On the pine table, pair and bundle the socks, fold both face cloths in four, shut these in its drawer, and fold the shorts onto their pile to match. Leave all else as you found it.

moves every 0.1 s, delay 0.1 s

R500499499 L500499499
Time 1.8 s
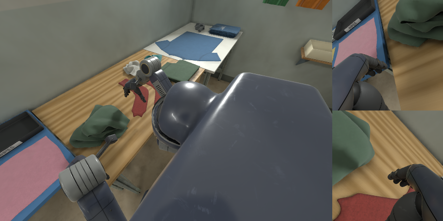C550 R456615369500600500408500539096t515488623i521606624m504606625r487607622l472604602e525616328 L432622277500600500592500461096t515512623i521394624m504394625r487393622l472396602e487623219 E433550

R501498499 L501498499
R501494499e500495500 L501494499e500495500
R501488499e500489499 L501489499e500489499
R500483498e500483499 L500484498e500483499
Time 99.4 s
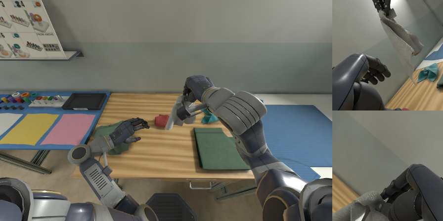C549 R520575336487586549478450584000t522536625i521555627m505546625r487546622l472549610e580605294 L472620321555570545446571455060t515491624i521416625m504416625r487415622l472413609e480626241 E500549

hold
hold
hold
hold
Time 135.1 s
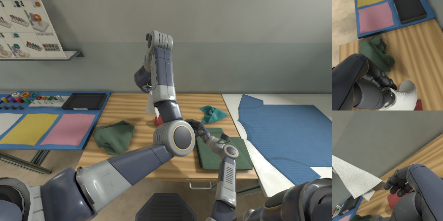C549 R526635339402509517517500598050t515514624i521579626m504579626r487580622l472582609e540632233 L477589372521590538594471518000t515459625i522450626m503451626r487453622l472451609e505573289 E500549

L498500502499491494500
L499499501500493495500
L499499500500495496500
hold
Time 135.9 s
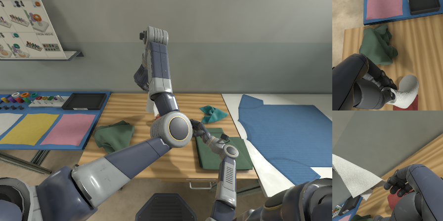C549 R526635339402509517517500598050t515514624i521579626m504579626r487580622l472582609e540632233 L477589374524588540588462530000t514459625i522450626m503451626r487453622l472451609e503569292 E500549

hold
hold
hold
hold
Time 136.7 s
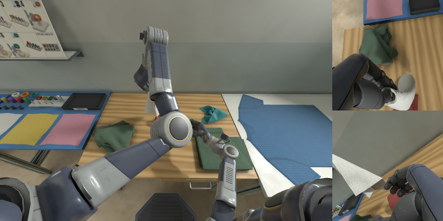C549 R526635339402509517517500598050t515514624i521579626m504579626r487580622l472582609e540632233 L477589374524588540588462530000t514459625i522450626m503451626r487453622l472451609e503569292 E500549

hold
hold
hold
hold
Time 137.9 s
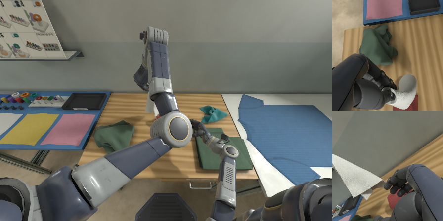C549 R526635339402509517517500598050t515514624i521579626m504579626r487580622l472582609e540632233 L477589374524588540588462530000t514459625i522450626m503451626r487453622l472451609e503569292 E500549

hold
hold
hold
hold
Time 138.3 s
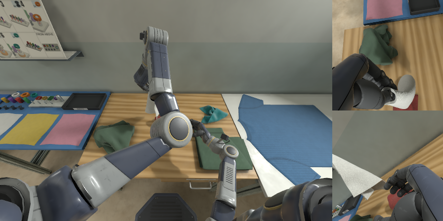C549 R526635339402509517517500598050t515514624i521579626m504579626r487580622l472582609e540632233 L477589374524588540588462530000t514459625i522450626m503451626r487453622l472451609e503569292 E500549

hold
hold
hold
hold
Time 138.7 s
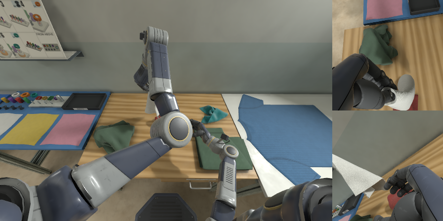C549 R526635339402509517517500598050t515514624i521579626m504579626r487580622l472582609e540632233 L477589374524588540588462530000t514459625i522450626m503451626r487453622l472451609e503569292 E500549

hold
hold
hold
hold
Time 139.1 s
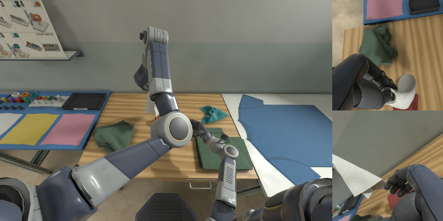C549 R526635339402509517517500598050t515514624i521579626m504579626r487580622l472582609e540632233 L477589374524588540588462530000t514459625i522450626m503451626r487453622l472451609e503569292 E500549

hold
hold
hold
hold
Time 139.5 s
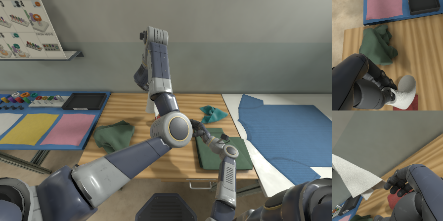C549 R526635339402509517517500598050t515514624i521579626m504579626r487580622l472582609e540632233 L477589374524588540588462530000t514459625i522450626m503451626r487453622l472451609e503569292 E500549

hold
hold
hold
Re506501499
hold
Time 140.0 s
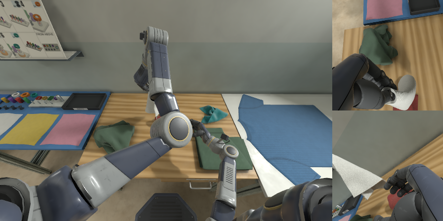C549 R526635339402509517517500598050t515514624i521579626m504579626r487580622l472582609e541632232 L477589374524588540588462530000t514459625i522450626m503451626r487453622l472451609e503569292 E500549

Re509502497
hold
Re509501498
hold
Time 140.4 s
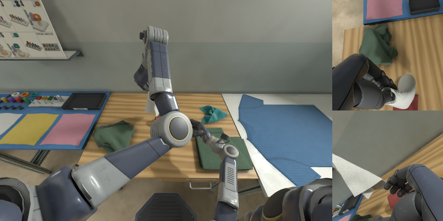C549 R526635339402509517518500598050t515514624i521579626m504579626r487580622l472582609e543632232 L477589374524588540588462530000t514459625i522450626m503451626r487453622l472451609e503568292 E500549

Re508500498
hold
Re507500499
hold
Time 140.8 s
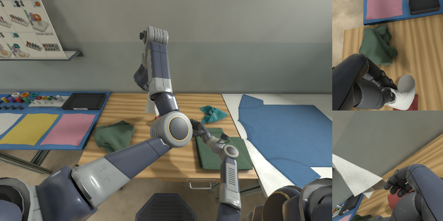C549 R526635339402509518518500598050t515514624i521579626m504579626r487580622l472582609e547632230 L477589374524588540588462530000t514459625i522450626m503451626r487453622l472451609e503568292 E500549

Re506501499
hold
R499499499e507500499
Re507500499
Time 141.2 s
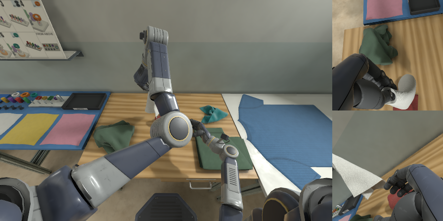C549 R526635339402508518518500598050t515514624i521579626m504579626r487580622l472582609e549632229 L477589374524588540588462530000t514459625i522450626m503451626r487453622l472451609e503568292 E500549

hold
Re506500499
hold
Re507500499
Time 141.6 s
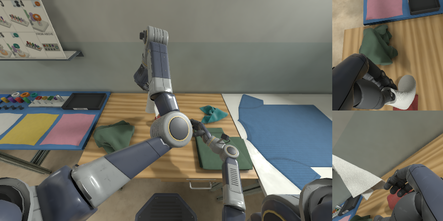C549 R526635339402509517517500598050t515514624i521579626m504579626r487580622l472582609e551632229 L477589374524588540588462530000t514459625i522450626m503451626r487453622l472451609e503568292 E500549

hold
Re507500499
hold
Re509499499
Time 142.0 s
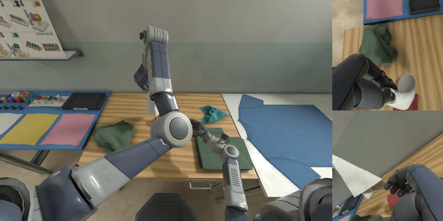C549 R525635339402509517517500599050t515514624i521579626m504579626r487580622l472582609e554632228 L477589374524588540588462530000t514459625i522450626m503451626r487453622l472451609e503568292 E500549

Re511499498
R497499498500501500500t500495500i500505500m500505500r500505500l500505500
R495498496500504499500
R490497493499507499500e517493481
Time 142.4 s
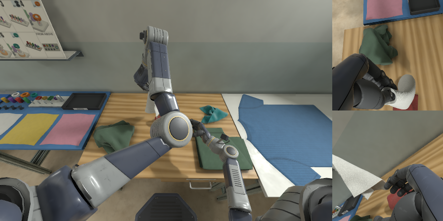C549 R525635339402509519519500598054t515512624i521582626m504581626r487582622l472585609e558632227 L477589374524588540588462530000t514459625i522450626m503451626r487453622l472451609e502568292 E500549

R486495490499510498500
R483494489499513498500
R481495490499514498500 L499500498
R480495492499514498500
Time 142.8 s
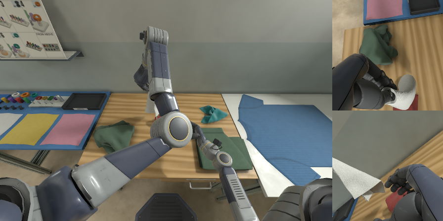C549 R519633335407512535535501594059t515510624i521584626m504584626r487585622l472587609e566628217 L477589374524588540588462530000t514459625i522450626m503451626r487453622l472451609e502569292 E500549

R480492495501515499500e522494499
R481494496500515498500e523497508
R481499495498514497500e510501511
R481496497499514498500e497506512
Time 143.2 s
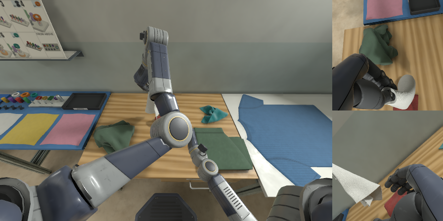C549 R511631334417515554555500584059t515510624i521584626m504584626r487585622l472587609e575625215 L477589374524588540588462530000t514459625i522450626m503451626r487453622l472451609e503569292 E500549

R480495498499514498500
R479495499498514498500
R479496501497514498500 L499499499
R480496504497514498500
